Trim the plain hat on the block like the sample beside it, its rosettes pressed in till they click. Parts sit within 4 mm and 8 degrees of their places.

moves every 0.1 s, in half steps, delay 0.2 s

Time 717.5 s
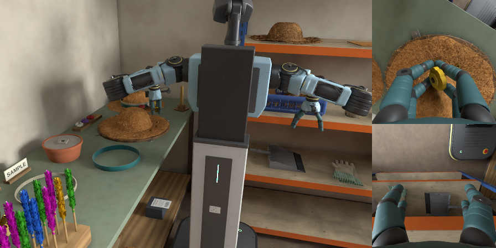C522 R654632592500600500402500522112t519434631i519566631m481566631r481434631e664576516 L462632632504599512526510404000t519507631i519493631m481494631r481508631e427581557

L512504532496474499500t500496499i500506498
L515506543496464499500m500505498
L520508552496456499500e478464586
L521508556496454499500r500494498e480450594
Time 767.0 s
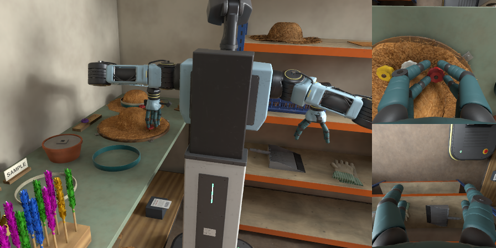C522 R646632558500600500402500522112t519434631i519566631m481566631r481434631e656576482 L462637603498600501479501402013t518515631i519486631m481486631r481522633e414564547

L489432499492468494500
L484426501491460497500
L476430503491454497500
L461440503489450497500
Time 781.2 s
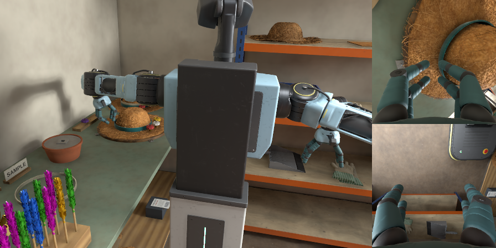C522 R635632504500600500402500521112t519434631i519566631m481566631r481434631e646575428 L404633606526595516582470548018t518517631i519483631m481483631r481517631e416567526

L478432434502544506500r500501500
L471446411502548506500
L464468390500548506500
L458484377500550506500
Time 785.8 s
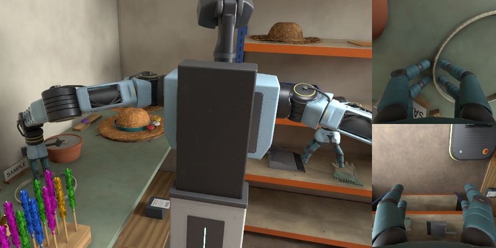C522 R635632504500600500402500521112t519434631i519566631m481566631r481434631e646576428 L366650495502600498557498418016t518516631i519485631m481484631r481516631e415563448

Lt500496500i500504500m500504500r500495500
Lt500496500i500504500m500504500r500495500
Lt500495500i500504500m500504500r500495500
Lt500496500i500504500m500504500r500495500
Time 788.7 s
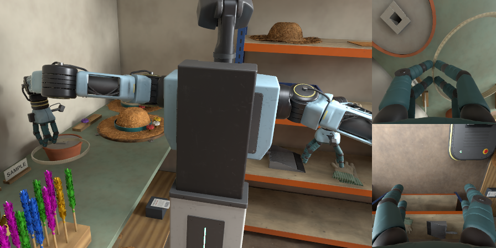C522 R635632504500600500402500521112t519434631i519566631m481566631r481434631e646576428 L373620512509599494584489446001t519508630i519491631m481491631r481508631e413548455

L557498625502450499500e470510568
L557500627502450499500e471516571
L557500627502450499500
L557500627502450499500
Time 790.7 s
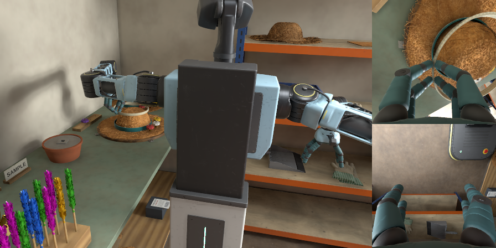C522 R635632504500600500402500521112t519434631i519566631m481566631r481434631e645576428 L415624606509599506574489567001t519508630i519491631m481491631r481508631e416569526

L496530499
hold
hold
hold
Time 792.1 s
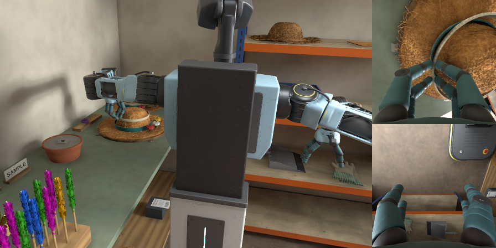C522 R635632504500600500402500521112t519434631i519566631m481566631r481434631e645576428 L414631607508599507573489567001t519508630i519491631m481491631r481508631e417571527

L491534490510498491500
L489532491510498491500t500499500i500502499m500503499
L493522492508500491500i500501500m500501500r500499500
Lt500501500i500499500m500499500r500501500
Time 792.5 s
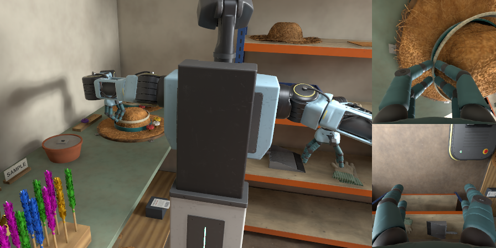C522 R635632504500600500402500521112t519434631i519566631m481566631r481434631e645576428 L413635606511599511573484567001t519508630i519491631m481491631r481508631e415571524

Lt500503500i500497500m500497500r500503500
Lt500504500i500496500m500496500r500504500
hold
Lt500502500i500499500m500498500r500504500
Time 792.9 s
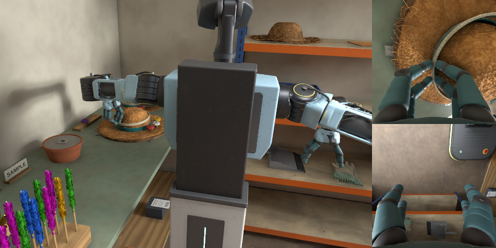C522 R635632504500600500402500521112t519434631i519566631m481566631r481434631e646576428 L413637606514598513572480567005t519510631i519489631m481489631r481510631e414572523

Lt500502500i500499500
Lm500499500
L499488498503500497500
L496478495506500494500
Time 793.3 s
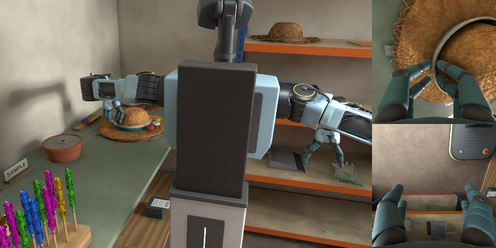C522 R635632504500600500402500521112t519434631i519566631m481566631r481434631e646576428 L413637606514598513572480567010t519513631i519487631m481487631r481513631e414572523

L485476484510500491500
L473480475511500488500
L470488471511502488500
L476492476508502491500
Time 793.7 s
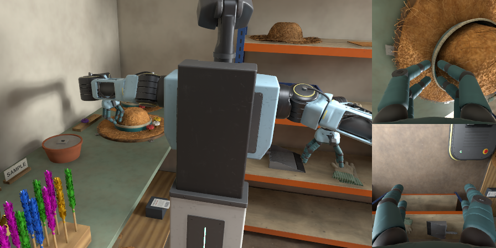C522 R635632504500600500402500521112t519434631i519566631m481566631r481434631e645576428 L412635605518597517571476566011t519514631i519486631m481486631r481514631e412570519

L485496484
hold
hold
hold
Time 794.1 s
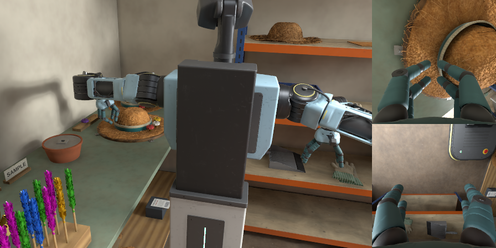C522 R635632504500600500402500521112t519434631i519566631m481566631r481434631e646576428 L408633601522595521571470564011t519514631i519486631m481486631r481514631e410568516

L498516494501500498500
L496534493
L496546493
L498544494
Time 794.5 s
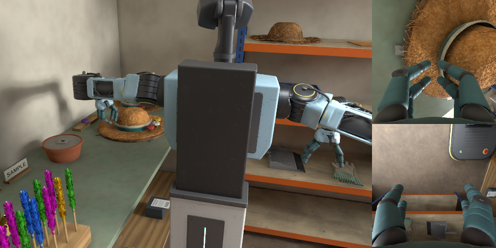C522 R635632504500600500402500521112t519434631i519566631m481566631r481434631e646576428 L408636601523595521570469564011t519514631i519486631m481486631r481514631e410569516

L504530501
L511514507
L514504510
L514500510
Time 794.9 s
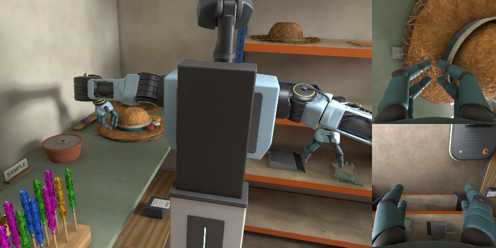C522 R635632504500600500402500521112t519434631i519566631m481566631r481434631e646576428 L408641601523595521570469564011t519514631i519486631m481486631r481514631e411571517

L511498507
hold
hold
hold
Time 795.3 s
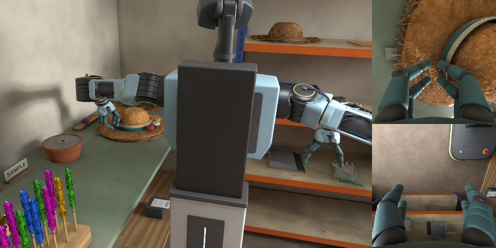C522 R635632504500600500402500521112t519434631i519566631m481566631r481434631e646576428 L410642603523595521570469564011t519514631i519486631m481486631r481514631e412571518

L499480496499500502500
L497462490495498506500
L501440477492498509500
L513426459492500509500t500506500i500494500m500494500r500506500
L530424434494500508500t500509500i500491500m500491500r500509500
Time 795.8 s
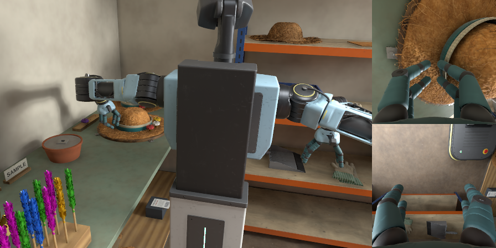C522 R635632504500600500402500521112t519434631i519566631m481566631r481434631e646576428 L409638602522596520570471565011t519514631i519486631m481486631r481514631e411570517

L549428414
L562434402t500505500
L567440396i500497500
L563446404e487454416
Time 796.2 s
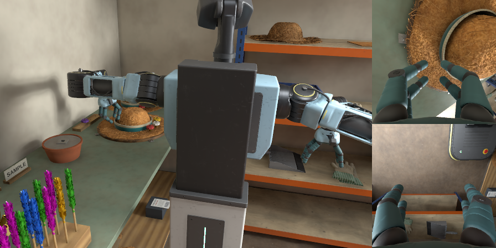C522 R635632504500600500402500521112t519434631i519566631m481566631r481434631e646576428 L414627592517597518571476566027t519522631i519479631m481479631r481521631e406561505

L556454414
L543464435
L532476453
L519486471
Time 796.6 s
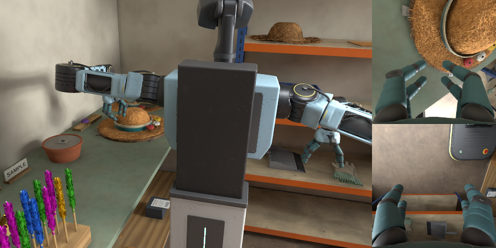C522 R635632504500600500402500521112t519434631i519566631m481566631r481434631e646576428 L423618577516597518572476566030t519523631i519477631m481477631r481523631e404554492

hold
hold
L501498498
hold
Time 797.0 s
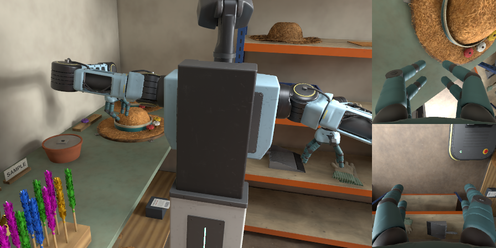C522 R635632504500600500402500521112t519434631i519566631m481566631r481434631e646576428 L426616573517597517571476566030t519523631i519477631m481477631r481523631e404553489

hold
hold
hold
hold
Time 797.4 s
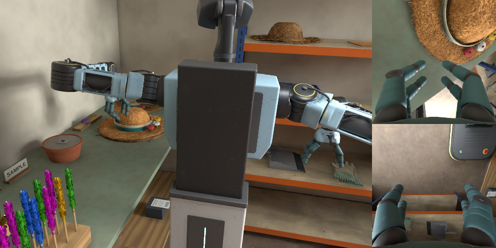C522 R635632504500600500402500521112t519434631i519566631m481566631r481434631e646576428 L427616573518597517571476566030t519523631i519477631m481477631r481523631e404553489

hold
hold
hold
hold
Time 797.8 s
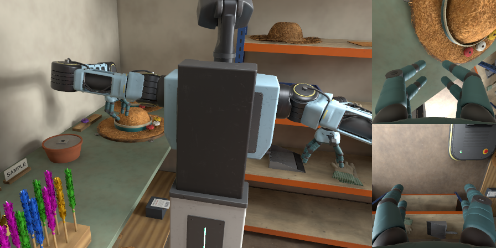C522 R635632504500600500402500521112t519434631i519566631m481566631r481434631e646576428 L427616573518597517571476566030t519523631i519477631m481477631r481523631e404553489

done
